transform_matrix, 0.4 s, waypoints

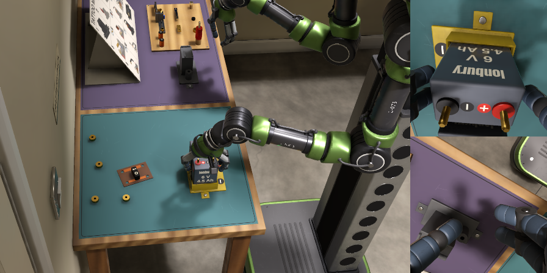R 346 -409 170, 0 0 -100, -57 82 0, 30, tips 0 -24 146, 12 23 147, -12 23 146. L 463 79 89, -1 -20 -98, 100 -1 -1, 80, tips 0 49 145, 12 -48 147, -12 -48 147. Base. Camera 677 1080 1365, -14 -65 -75, -99 14 6
right matrix: -0.822 -0.570 0.004 0.346 -0.570 0.822 0.005 -0.409 -0.006 0.002 -1.000 0.170; gripper: 0.030; thumb: 0.000 -0.024 0.146; index: 0.012 0.023 0.147; middle: -0.012 0.023 0.146
left matrix: 0.003 1.000 -0.014 0.463 0.979 -0.006 -0.203 0.079 -0.203 -0.014 -0.979 0.089; gripper: 0.080; thumb: 0.000 0.049 0.145; index: 0.012 -0.048 0.147; middle: -0.012 -0.048 0.147
base: 0.000 0.000 0.000

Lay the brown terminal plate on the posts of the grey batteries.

right matrix: -0.822 -0.570 0.004 0.346 -0.570 0.822 0.006 -0.409 -0.006 0.003 -1.000 0.170; thumb: 0.000 -0.025 0.146; middle: -0.012 0.023 0.147
left matrix: -0.022 1.000 -0.003 0.467 0.980 0.021 -0.199 0.078 -0.199 -0.007 -0.980 0.137; gripper: 0.081; thumb: 0.000 0.050 0.145; index: 0.012 -0.048 0.146; middle: -0.012 -0.048 0.146
